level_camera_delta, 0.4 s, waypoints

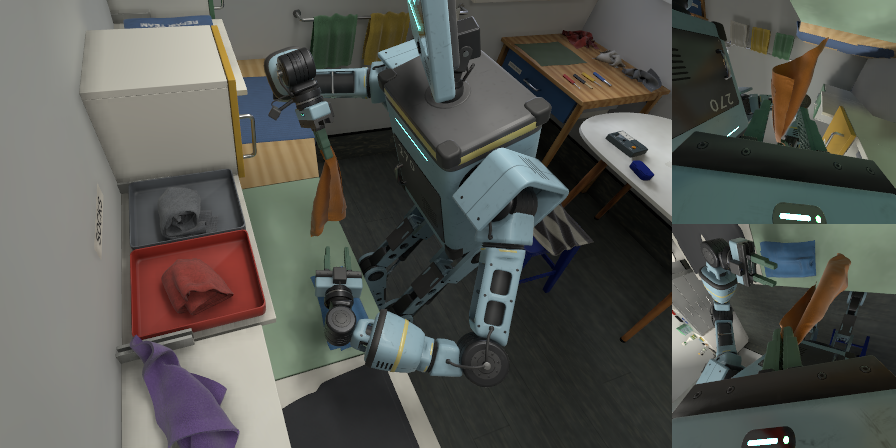R 39 627 776, 40 82 -41, -34 55 76, 2. L 83 827 627, -3 1 100, -100 0 -3, 37. Base. Camera 1012, 7 75 66, 100 -10 0

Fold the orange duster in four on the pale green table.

R493500502480478519498 L495502500499495500500 B500500500
